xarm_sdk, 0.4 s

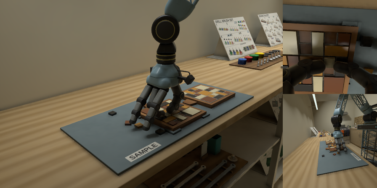R 700 80 32, 0 1 -100, 29 96 1, 14, tips 0 -21 158, 30 115 164, 0 17 161, -30 116 164. Camera 378 738 376, 50 -79 -35, -85 -52 -3
arm.set_servo_cartesian([699.9, 80.4, 31.7, 179.5, -0.1, 163.2])
arm.set_gripper_position(80)
arm.move_thumb(0.0, -20.9, 158.2)
arm.move_index(30.3, 115.2, 164.2)
arm.move_middle(0.0, 16.7, 160.6)
arm.move_ring(-30.3, 116.0, 163.7)

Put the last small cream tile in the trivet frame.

arm.set_servo_cartesian([726.6, 87.0, 56.9, 179.4, 0.0, 163.7])
arm.set_gripper_position(120)
arm.move_thumb(0.0, -25.2, 158.1)
arm.move_index(30.3, 119.2, 161.2)
arm.move_middle(0.0, 22.2, 160.7)
arm.move_ring(-30.3, 119.1, 160.7)
